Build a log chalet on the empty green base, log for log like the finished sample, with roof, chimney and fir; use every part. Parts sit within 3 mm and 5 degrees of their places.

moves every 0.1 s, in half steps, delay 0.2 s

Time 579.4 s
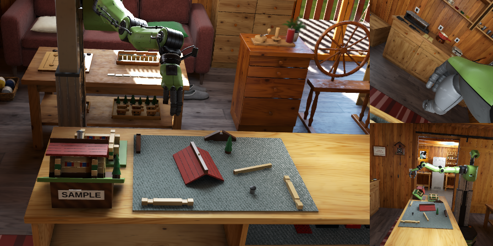C529 R505664565503599487508486401026t515527624i523567625m507568625r490540566e463633657

R499546501e500546500
R500546503e500546500
R500544503e500546500
R499546501e500546500
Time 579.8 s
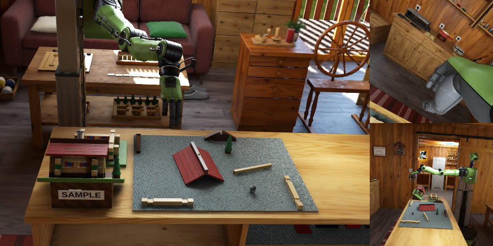C529 R505673565503599486508486401026t515527624i523567625m507568625r490540566e463643657

R499546501e500544500
R499540501e500544500
R500530500e499540499
R499520501e500526500
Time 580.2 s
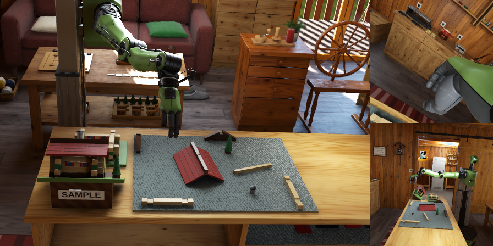C529 R505684565503599487509486401026t515527624i523567625m507568625r490540566e463653657

R499510501
hold
hold
hold
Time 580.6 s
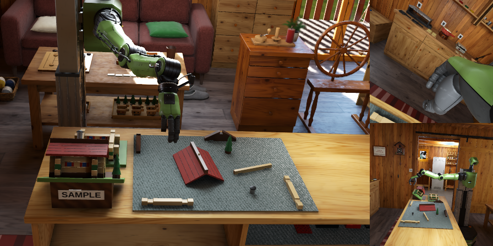C529 R505687565504599486509486401026t515527624i523567625m507568625r490540566e462659657

hold
R501504501
R501512501e500512500
R500524500e500526500
R500534500e500536500
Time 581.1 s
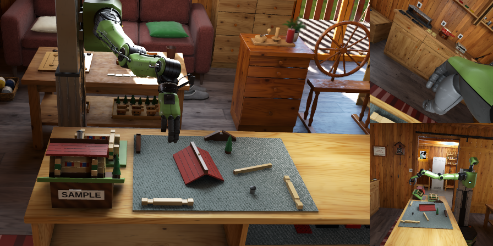C529 R505687565503599486509486401026t515527624i523567625m507568625r490540566e462659657

R500542500e500540500
R500550500e500544500
R499556501e501546501
R500554503e501546501
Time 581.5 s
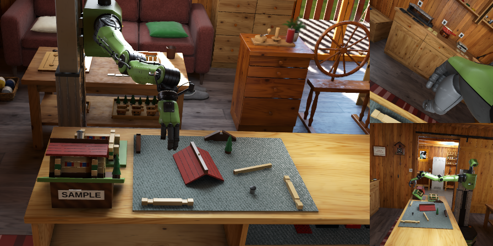C529 R505696565504599486509486401026t515527624i523567625m507568625r490540566e463666657

R501546501e500546500
R501546501e500546500
R499546501e500546500
R499546501e500546500
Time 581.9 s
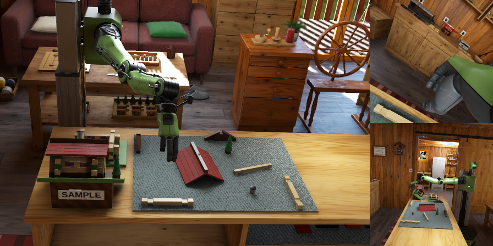C529 R505705565503599487508486401026t515527624i523567625m507568625r490540566e463676657

R499544501e500544500
R499548501e500546500
R499548501e500546500
R499546501e500546500
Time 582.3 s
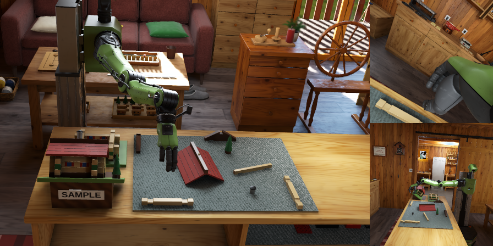C529 R505716565503599486509486401026t515527624i523567625m507568625r490540566e463686657

R501546501e500546500
R500546503e500546500
R500546503e500546500
R499546501e500546500
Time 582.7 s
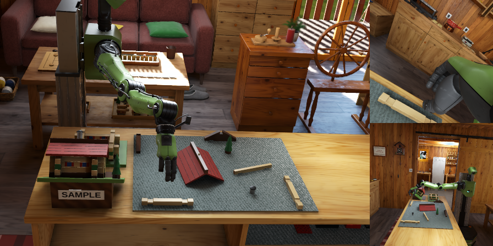C529 R505727565503599486509486401026t515527624i523567625m507568625r490540566e463696657

R499548501e500546500
R499546501e500546500
R500540500e500544500
R499532501e499542499
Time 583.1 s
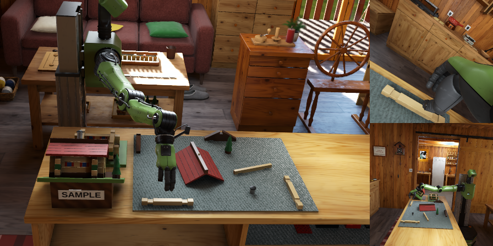C529 R505737565503599487508486401026t515527624i523567625m507568625r490540566e463706657

R499522501e499530499
hold
R500502500
hold
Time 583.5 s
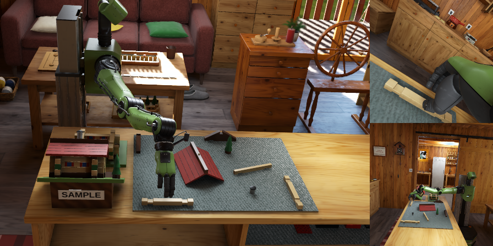C529 R505743565504599486509486401026t515527624i523567625m507568625r490540566e462714657

hold
R501518501501500501500
R503532500503500503500
R503538500
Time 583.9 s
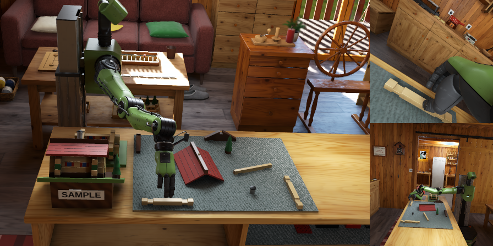C529 R505742565504599486509486401026t515527624i523567625m507568625r490540566e462714657

R501536499501500501500
R500530500501500501500
R500522500
hold
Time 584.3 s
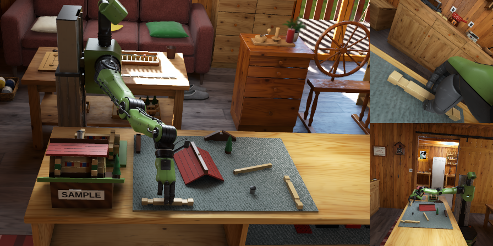C529 R506750565502599488509488401026t515527624i523567625m507568625r490540566e463715658

hold
R500504500t500499500
Rt500505500i500496500m500496500
hold
Ri500496500m500496500
